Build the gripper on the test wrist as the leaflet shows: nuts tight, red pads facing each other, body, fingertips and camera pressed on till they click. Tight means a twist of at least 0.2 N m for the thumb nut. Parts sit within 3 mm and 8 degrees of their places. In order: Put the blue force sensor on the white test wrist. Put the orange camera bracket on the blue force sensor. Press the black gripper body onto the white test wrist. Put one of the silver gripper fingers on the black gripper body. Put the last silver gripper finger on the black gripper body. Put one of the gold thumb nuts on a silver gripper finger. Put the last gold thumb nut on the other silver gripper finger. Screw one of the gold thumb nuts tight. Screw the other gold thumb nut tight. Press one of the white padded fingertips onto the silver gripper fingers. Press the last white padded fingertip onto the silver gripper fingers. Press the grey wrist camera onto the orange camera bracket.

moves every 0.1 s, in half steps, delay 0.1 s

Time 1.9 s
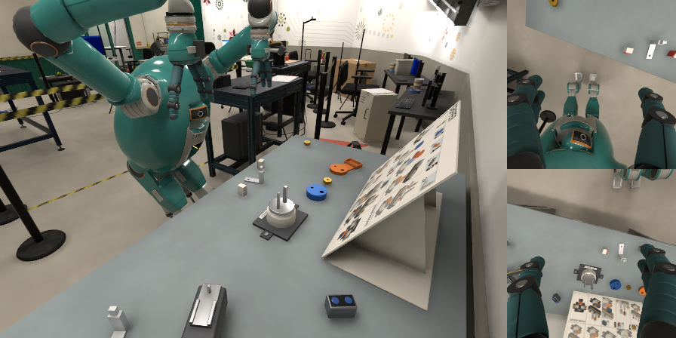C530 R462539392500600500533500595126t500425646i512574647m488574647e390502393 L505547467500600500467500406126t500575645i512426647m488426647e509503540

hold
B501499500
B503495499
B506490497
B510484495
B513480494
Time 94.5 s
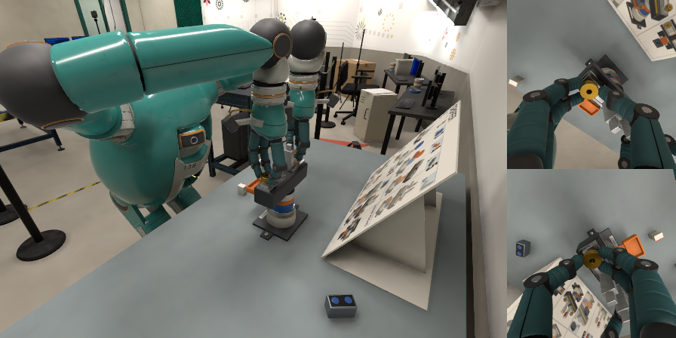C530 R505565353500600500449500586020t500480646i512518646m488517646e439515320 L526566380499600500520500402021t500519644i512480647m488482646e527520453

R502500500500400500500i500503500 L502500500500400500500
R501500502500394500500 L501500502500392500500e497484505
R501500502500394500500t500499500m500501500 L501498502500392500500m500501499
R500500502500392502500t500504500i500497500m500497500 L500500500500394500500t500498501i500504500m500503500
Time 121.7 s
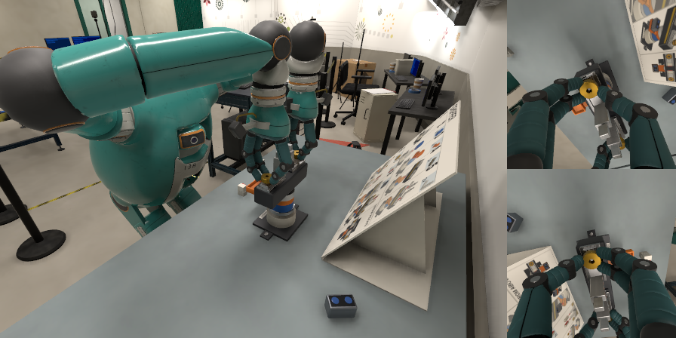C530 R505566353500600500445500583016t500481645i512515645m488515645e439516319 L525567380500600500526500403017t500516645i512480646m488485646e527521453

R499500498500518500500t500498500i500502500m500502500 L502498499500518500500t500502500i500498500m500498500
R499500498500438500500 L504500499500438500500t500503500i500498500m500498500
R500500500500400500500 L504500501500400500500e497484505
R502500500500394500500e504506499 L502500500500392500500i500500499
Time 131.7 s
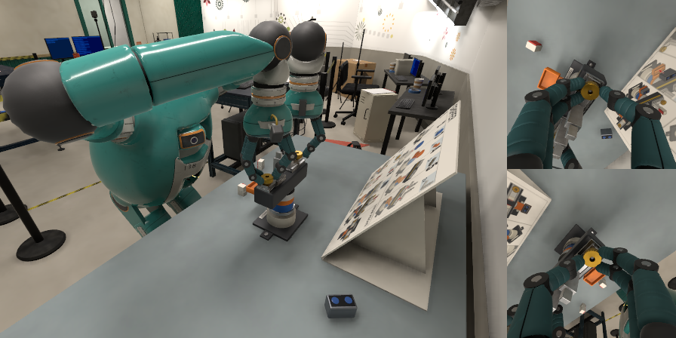C530 R505566355500600500401500486013t500484644i512517646m488510644e441520318 L526567380500600500598500482015t500516644i512485646m488484646e526517454

R499500496500536500500m500483492 L500500498500538500500t500471483i500525488m500526487
R500498494500538500500t500529483m500485493 L500498500500540500500t500468480i500528485m500528485
R500498494500538500500i500474487m500486493 L502498500500542498500m500526486
R498498493500540500500 L502498500500544498500i500529485m500525487
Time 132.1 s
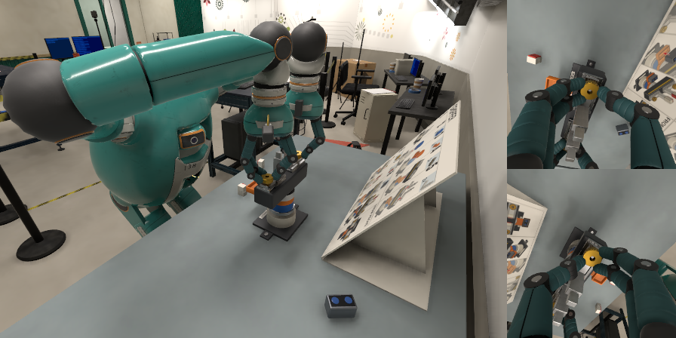C530 R505566355500600500400500508012t500484644i512517646m488509644e441519319 L526567380499600500591501458014t500516643i512484646m488486645e526519454

R498498493500540500500 L502498500500544498500
R498498493500540500500e494492500 L502498500500542500500
R498498493498540500500 L504498501500542500500
R497500495498540500500 L504498501500544498500
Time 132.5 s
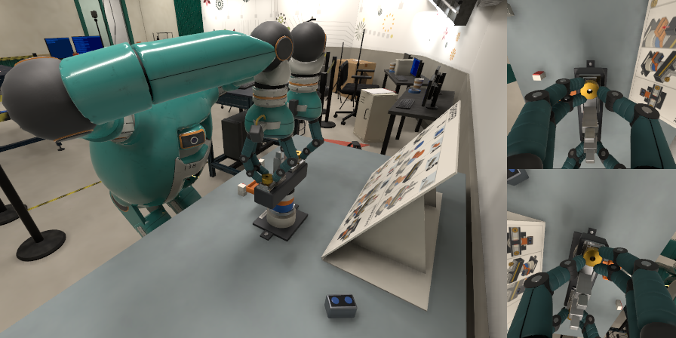C530 R506566354500600500408500539013t500484644i512517646m488511644e440518319 L526567380499600500570501429013t500515643i512483646m488487645e526520453

R497500495500538500500 L504498501500544498500
R497500495500538500500t500530482i500473487m500482491 L504498501500544500500i500531484
R497500497500540500500 L509500504500542498500t500470481i500534482m500517491
R497500497500540500500t500531482m500480491 L509498504499542498500
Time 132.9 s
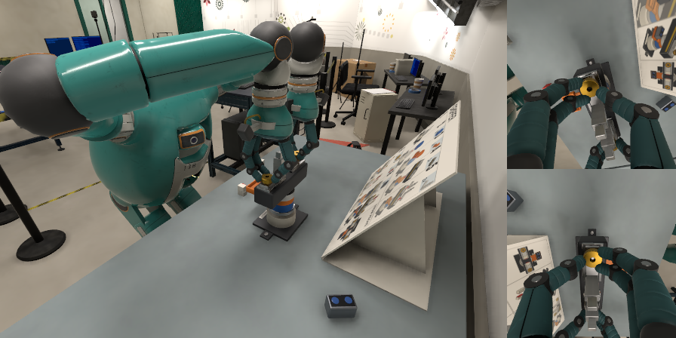C530 R506566354501600500422500562013t500484644i512516645m488512644e440518319 L525567379499600501544501410010t500514642i512481646m488493643e526521452

R497500497500540502500e494492500 L510498502499542498500t500471483m500514493
R497500497500538502500 L512498503500540500500m500511494
R497500497500524502500 L512500503500526500500t500472483i500537480m500502499
R496500499500510500500 Lt500473484i500537481m500500501
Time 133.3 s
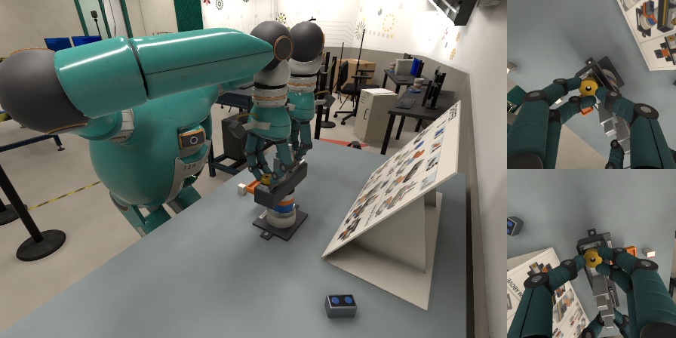C530 R505566353500600500437500578013t500484644i512516645m488512645e440517319 L524567379499600501521501402006t500513642i512480646m488500640e527521452

Lt500475485i500536481m500498501
Lt500476486i500536482m500497502
R502500500500500500500t500530482i500474487 Lt500477487i500535482m500496502
Lm500495503
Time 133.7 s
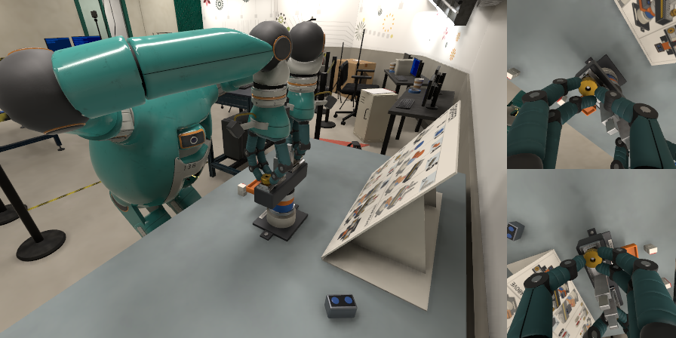C530 R506566353501600501438500578013t500484644i512516645m488512645e440517319 L524567379499600501519501402006t500513642i512479647m488500640e527521452

R500500500
Li500536481
R502500500500500500500
Lm500494503
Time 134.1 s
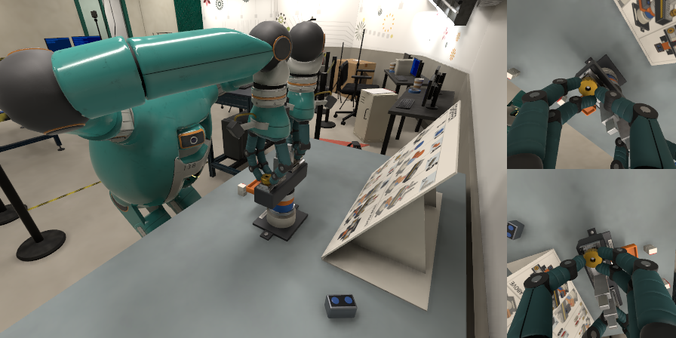C530 R506566353501600501437500578013t500484644i512516645m488512645e440517319 L524567379499600500519501402006t500513642i512479647m488500640e527521452

hold
Lm500493504
Rt500528484i500475488m500481492 Lt500478488i500535483
R500500500500504500500t500514493i500487495m500491496 L515500506t500489495i500518493m500497502
R498500500500506502500t500499500i500500501m500500501 L520500511499498496500t500501500i500501500m500500499
R496500499498506501500t500499500i500502500m500501500 L522502512499470496500t500501500i500499500m500498500
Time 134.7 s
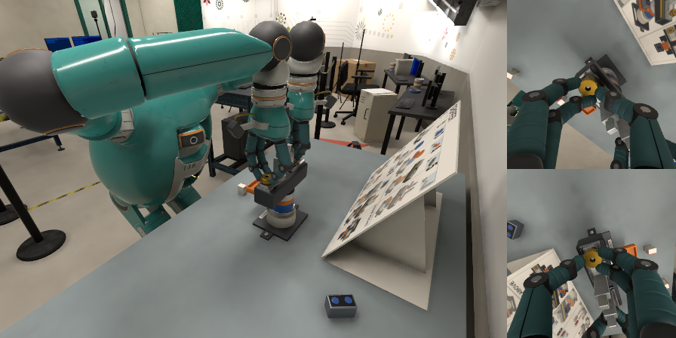C530 R505566354501600501438500579015t500482644i512516646m488513645e439517319 L524567379499600500518500402008t500514643i512479647m488501640e527521453

R499500498t500498500i500503500m500502500 L522502512499424496500t500502500i500498500m500496501
R500500498500502502500t500498499i500504499m500503499 L522500512500394498500i500498500m500496501
Ri500503500 L522502512500386498500
R502502500m500501499 L521504514500384498500i500502500
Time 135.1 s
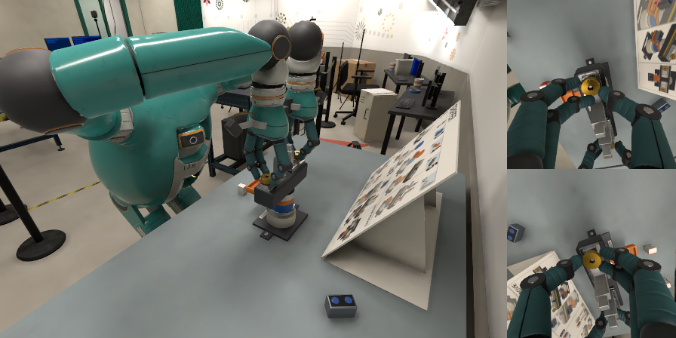C530 R505566353500600501440500580023t500479644i512520645m488518645e439517319 L525567379500600499575499433015t500518643i512477647m488495641e527519454

Rt500501500 L519504515500384500500t500498499
L516506517502412500500
Rm500499500 L513508516502458499500t500497498m500507497
L513508514m500509496
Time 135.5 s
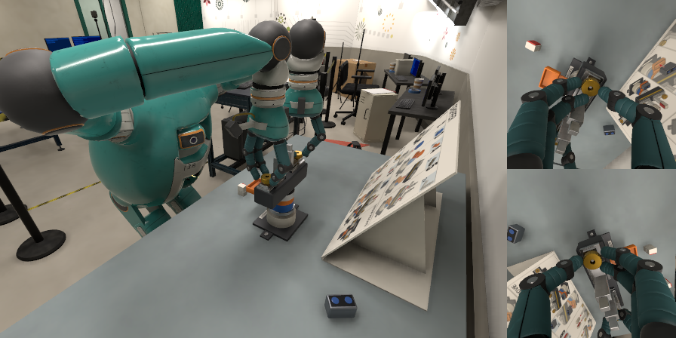C530 R505566353500600500440500580022t500480644i512520646m488519645e439517319 L526566380500600498599499487017t500517643i512479647m488489643e527517455

Lt500497499m500511496
Rm500498500 L511508513t500497499m500513495
Lt500497499m500514495
Lm500516494
R505498503 Lm500517493
Rm500498499 Lt500496499m500518492
Lm500519491
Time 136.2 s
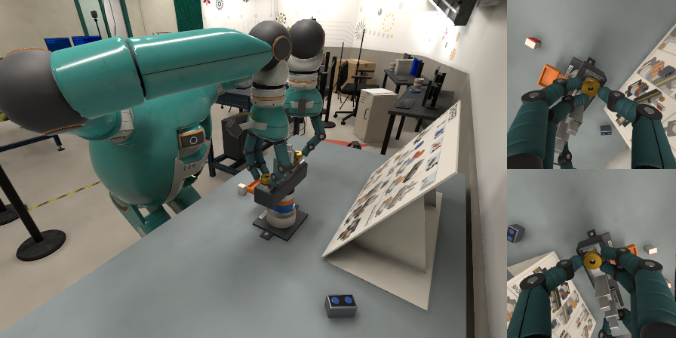C530 R505566353500600500440500580022t500480644i512520646m488518645e440517319 L526566380501600498599499487016t500517642i512479647m488490643e527517455

Rm500498499 Lm500520491
Lm500521490
L513510514504498499500t500504503i500506500m500501501
Rm500498500 L514514516506498500500t500505503m500495503
L516516517t500505502i500506500m500494503
R501500502 L513514514506498500500t500493498i500507497m500504499
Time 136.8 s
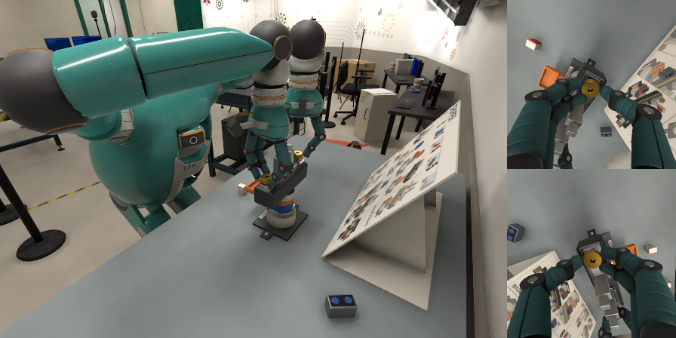C530 R505566353500600500440500580022t500480644i512520646m488517645e440517319 L526567381500600500599500487023t500522645i512483647m488481647e527518455

R501500502 L510508509504502499500t500476490i500517492m500522492
Rm500501500 L509508506502518499500t500465480i500527485m500533484
L509506504502532499500t500469480i500525486m500535483
L508506502502538499500t500470481i500520490
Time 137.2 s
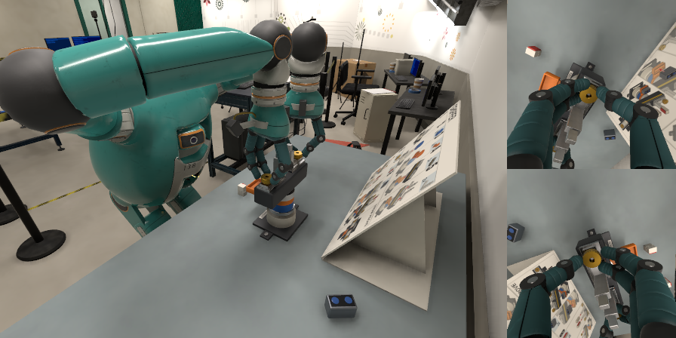C530 R505566354500600500440500580022t500480644i512520646m488517645e440517319 L527567382500600501597501475010t500514643i512493642m488481647e527519455

L508506502500542498500t500472483i500515494m500536483
L503504505502544499500t500475486m500535484
Rt500499500i500501500m500503500 L504506507502542499500t500477487i500501500m500534485
L503506503500542498500t500479489i500500501m500532486
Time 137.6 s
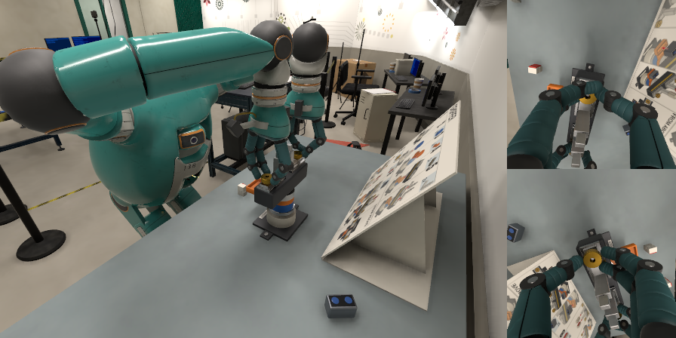C530 R505566354500600500440500580022t500480644i512520646m488518645e440517319 L527568381500600501585501447003t500512642i512505637m488479647e527520454

L501504502500544498500t500482491i500498501m500530487
Rt500498501i500501501m500502501 L501504502502544499500t500484492i500497501m500529488
Rt500498501i500502500m500503501 L500504500502542500500t500485493i500496502m500528489
Rt500497501i500502500 L497502497500542500500t500485494i500498502m500530488
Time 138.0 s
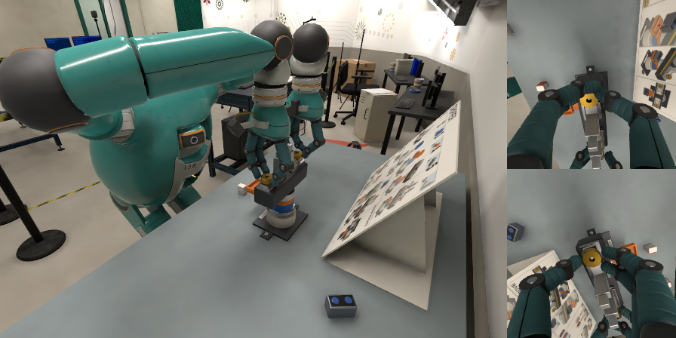C530 R506566354500600500440500580027t500478644i512522646m488521646e440517319 L528568382500600502564501423004t500512642i512503638m488480647e528521454

Rt500498501 L497502497500542500500t500486494i500498502m500529488
Ri500501501 L497504497500544500500t500486494
L495504497500544500500t500488495i500498501m500526490
L491502494500544502500t500491497i500496502m500521492
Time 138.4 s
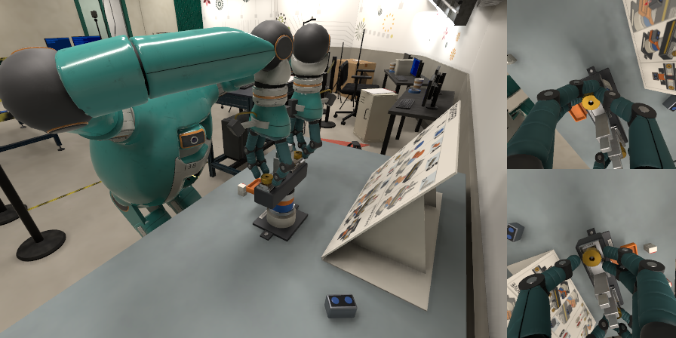C530 R506566354500600500440500580030t500476645i512524647m488523646e440517319 L529568382501600502538501407002t500512642i512501640m488484647e528522454

L489502493501538502500t500493497i500495502m500517493
Rm500501501 L489502495500524500500t500495498i500494502m500515494
Lt500496498i500494502m500511496
Lt500498499i500495502m500510497
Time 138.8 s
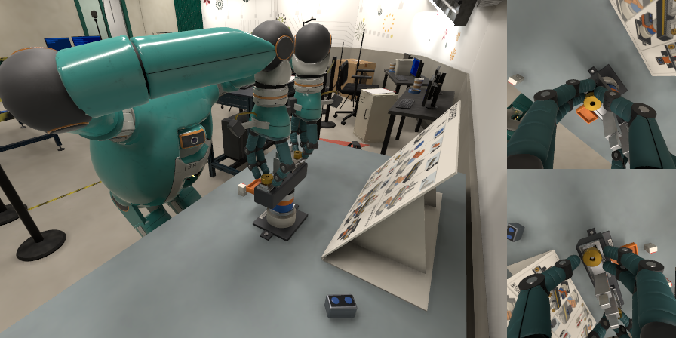C530 R506566354500600500440500580031t500476645i512524647m488524647e440517319 L529568382501600502521502402006t500512643i512494643m488485647e528522454

Lt500496499i500498502m500511497
L483502494500502502500
L470500486497502503500t500499500i500497501m500507498
L457498481495494503500t500504501i500491502m500500499
L459498481495462503500t500508502i500487502m500495499
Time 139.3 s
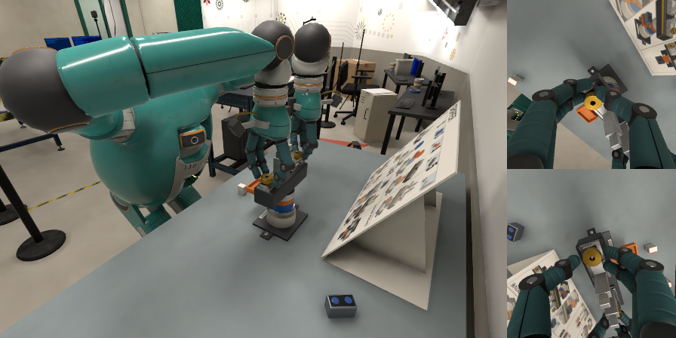C530 R506566354500600500440500580031t500476645i512524647m488524647e440517319 L528568381500600501522501402012t500516644i512492644m488483648e528522453

L477498492500426502500t500504501i500489502m500497499
L490500498500410502500i500496500
L502502500500408500500t500502500i500498500e495482503
L504500501500408500500i500499500
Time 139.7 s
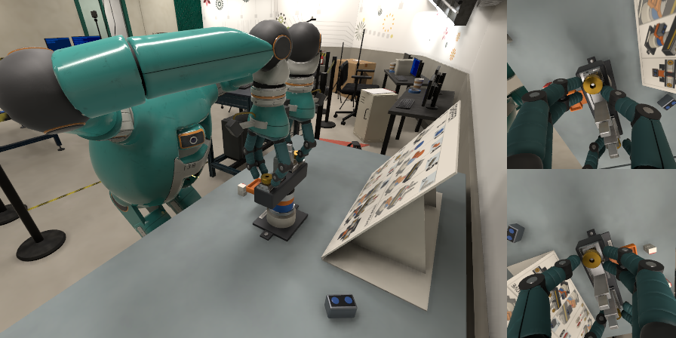C530 R505566353500600500440500580031t500476645i512524647m488524647e440516319 L523568379500600500568500427026t500522646i512478647m488480647e527520453

L501498502500408500500i500501500
L500502502500408502500
L500500502500418502500i500505500m500505500
L499500504500452500500i500505500
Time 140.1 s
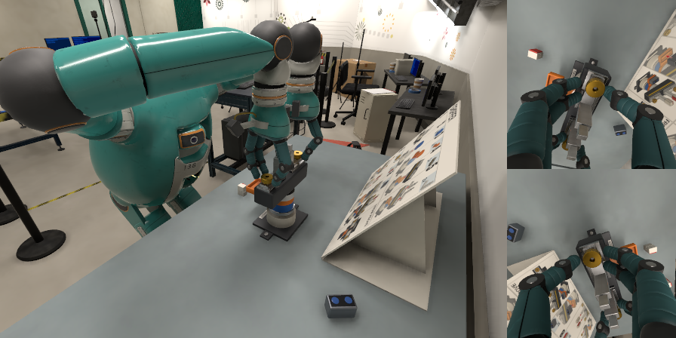C530 R505566354500600500440500580031t500476645i512524647m488524647e440516319 L524568380499600500599500486029t500525646i512479647m488479647e526517454

L498500501500494500500t500497499i500501499m500501499
L498502500500546500500t500491497i500503498m500505497
L499500498500580500500t500483494i500508497m500510496
L497500497500572500500t500478491i500513495m500514495
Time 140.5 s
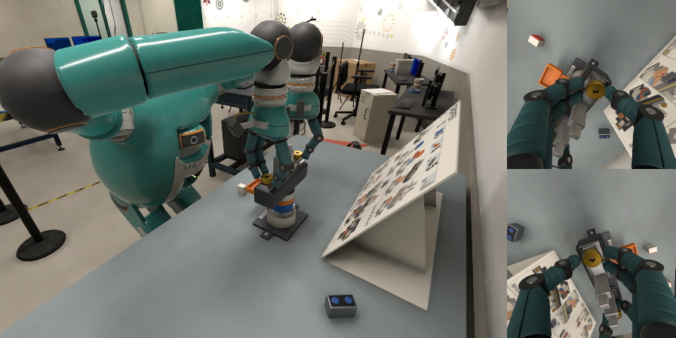C530 R506566354500600500440500580031t500476645i512524647m488524647e440516319 L525568380500600500595500469021t500522645i512485645m488485645e526518454

L494500499500550500500t500480492
L494498500500540500500t500481493i500512496m500508498
L494498500500538500500i500514495m500504499
L496500501500536500500m500502500
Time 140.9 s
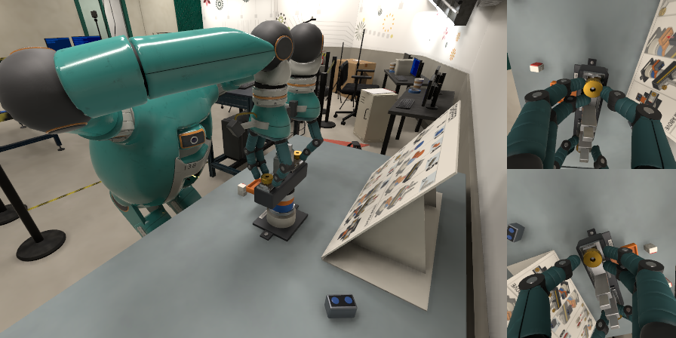C530 R505566353500600500440500580031t500476645i512524647m488524647e440516319 L524568379499600499582500443013t500519644i512484645m488493643e527520453

L496500501500544500500i500516494
L496500501500570498500
L500500502500594498500t500489496i500511496m500502499
L501500502500606500500t500498499i500504499m500500499
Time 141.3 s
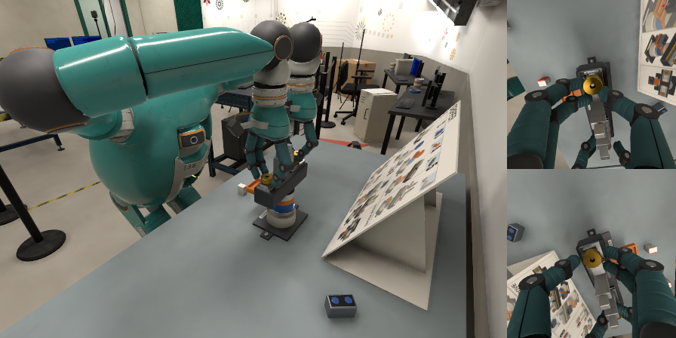C530 R505566354500600500440500580031t500476645i512524647m488524647e440516319 L523567379499600500542500409009t500515644i512482646m488495642e527521453

L506502501500588500500t500504501i500501500m500498501
L504502499500512500500t500506501i500500499m500496501
L500500498500436500500m500496501
L500500498500400500500
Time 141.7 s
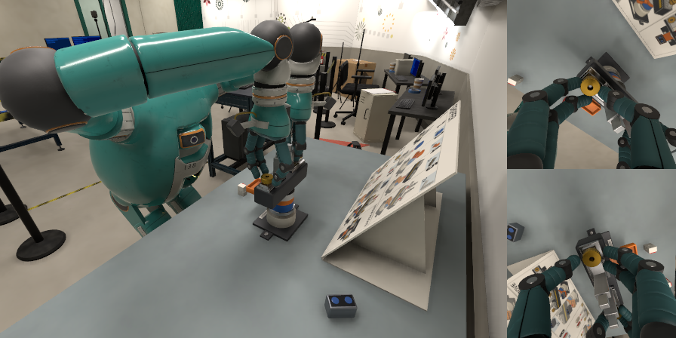C530 R506566354500600500440500580031t500476645i512524647m488524647e440516319 L524568380499600500522500403016t500519644i512479647m488493643e527522453

L502500500500394500500t500501500
L504500501500392500500t500499500
L501500502500392500500t500502501i500503501m500493504
L501500504502392500500e495480505
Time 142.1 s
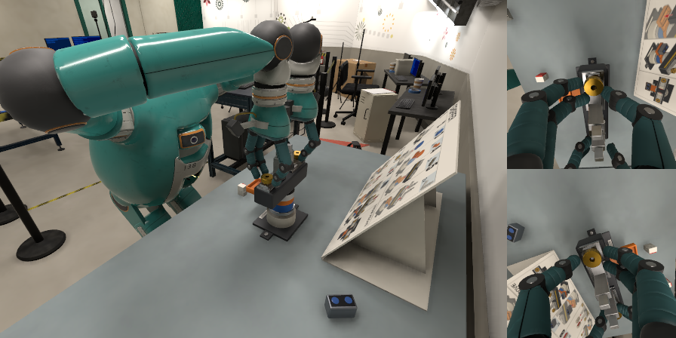C530 R505566354500600500440500580031t500476645i512524647m488524647e440516319 L524568379499600499585500448019t500522645i512481646m488491643e527520453

L499500504500404500500i500503501
L499500504500444500500t500495499i500500499m500501500
L498500501500492500500t500488496i500505497m500507497
L498500500502546500500t500480493i500510496m500512495
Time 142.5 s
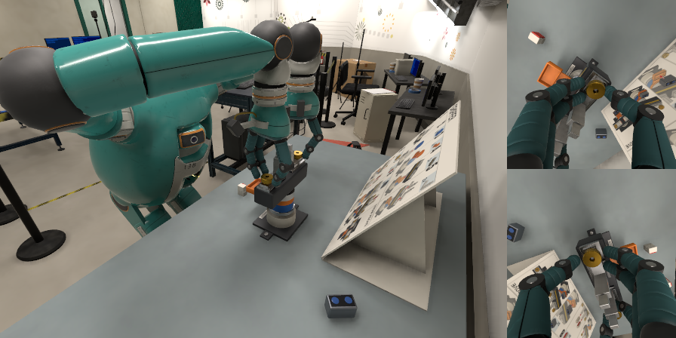C530 R505566354500600500440500580031t500476645i512524647m488524647e440516319 L524567380500600499600500499023t500525646i512483646m488486646e526517454

L496500499500588500500t500478491i500511496m500512495
L492500498500606500500
L492498498500610500500t500480492i500512496m500508497
L496500501500610500500i500514495m500504499
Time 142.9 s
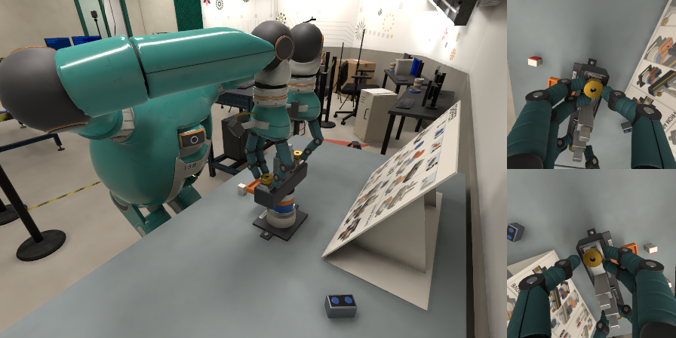C530 R505566353500600500440500580031t500476645i512524647m488524647e440516319 L524568379499600500575500434011t500518644i512484646m488497642e527520453

L498500501500610500500t500488495i500511496m500500501
L501500502500610498500t500499499i500505498m500498501
L508502502500588498500t500507501i500501499m500497500
L506502500500512500500t500508502i500501499m500496500
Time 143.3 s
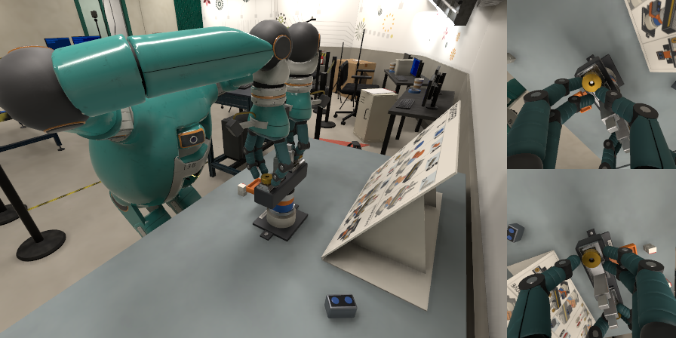C530 R505566354500600500440500580031t500476645i512524647m488524647e440516319 L523567380500600500511500401012t500517643i512479647m488497642e527522453

L501500496500436500500m500496500
L500498498500402500500t500502501
L502500500500394500500t500498500
L501502502500392500500t500498500i500502499
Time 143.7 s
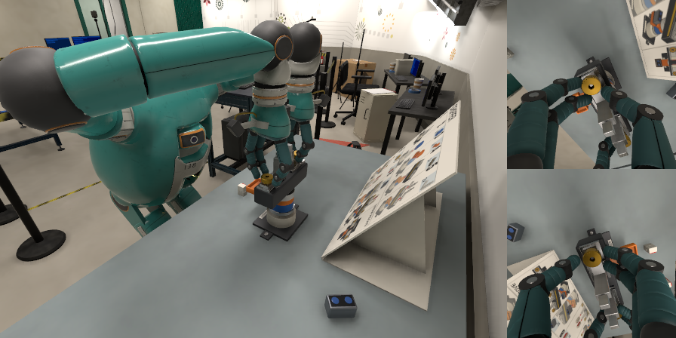C530 R505566354500600500440500580031t500476645i512524647m488524647e440516319 L524568379499600500566500425017t500521645i512481646m488493642e527521453

L501500502500394500500t500497501i500503501m500491504
L501500504500394500500t500501500
L501500504500402500500i500499501
L499500506502442500500t500493498i500501499m500502500
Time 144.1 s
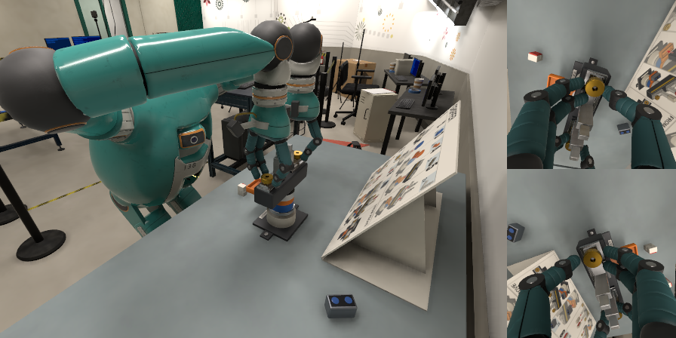C530 R505566353500600500440500580031t500476645i512524647m488524647e440516319 L524568379500600499599500483023t500524646i512483647m488486646e526518454

L498500501500492502500t500484495i500506497m500508497
L498500500500546500500t500477492i500512495m500514495
L494500500500586500500t500478491i500511496e500504498
L492498498500606500500t500479492i500512496m500510497
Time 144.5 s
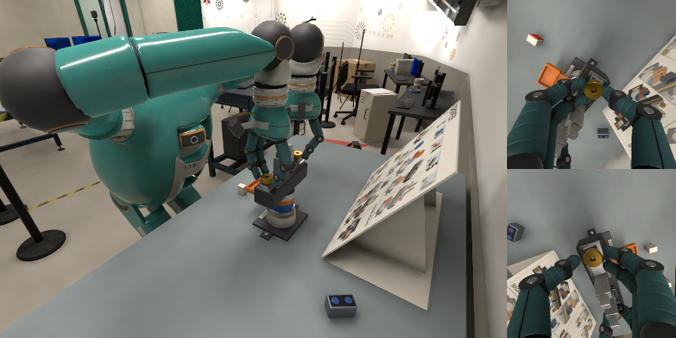C530 R506566354500600500440500580031t500476645i512524647m488524647e440517319 L525568380500600499597500478015t500520645i512485645m488492644e527519454

L492498498502610500500m500507497
L494498500500610500500t500481492i500515494m500503499
L497500503500610500500t500489496i500512496m500499501
L503500505500610498500t500499499i500505498m500498501
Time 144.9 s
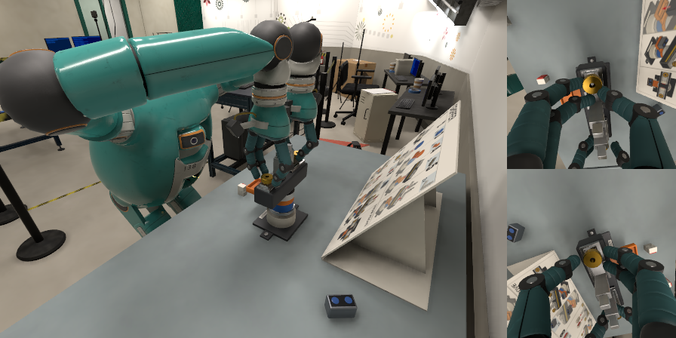C530 R505566353500600500440500580031t500476645i512524647m488524647e440517319 L523567379499600499552500415006t500513643i512482646m488498642e527521452

L508500502500590498500t500506502i500501500m500498501
L506502500500514500500t500507501i500500499m500497500
L502502499500436500500t500506501i500500499m500496500
L500500498500402500500
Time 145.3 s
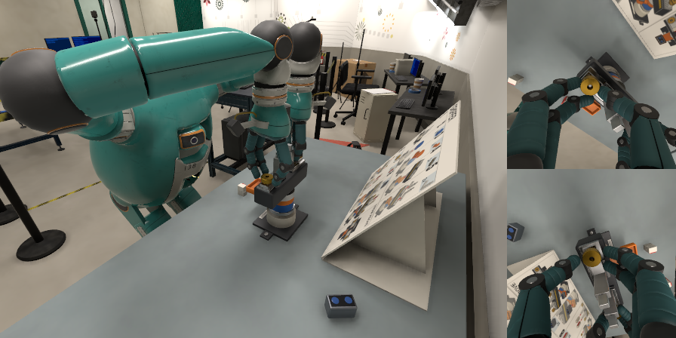C530 R506566354500600500440500580031t500476645i512524647m488524647e440517319 L524568380499600500531500405016t500520645i512479646m488495642e527522453

L500500500500394500500t500501500
L501500502500392500500i500501500m500492502
L501500502500392500500m500489503
L501500502500394500500
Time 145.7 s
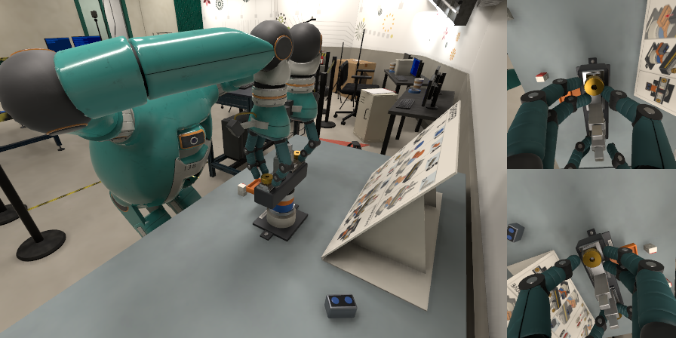C530 R505566354500600500440500580031t500476645i512524647m488524647e440517319 L524568379500600500590500456022t500523645i512480646m488488644e527520453

L499500504500404500500
L499500504502442500500t500497500
L497500503500480500500
Lt500495499i500499500
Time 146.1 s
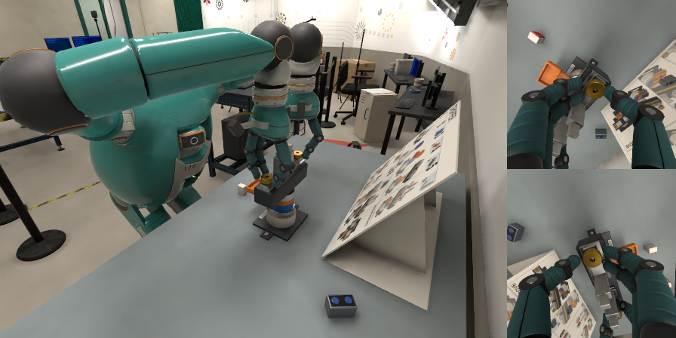C530 R505566354500600500440500580031t500476645i512524647m488524647e440517319 L524567380500600500600500501026t500524646i512480646m488483645e526518454

hold
L498500501501504502500t500494498
L503498503501518502500
L509498504502528500500t500493498
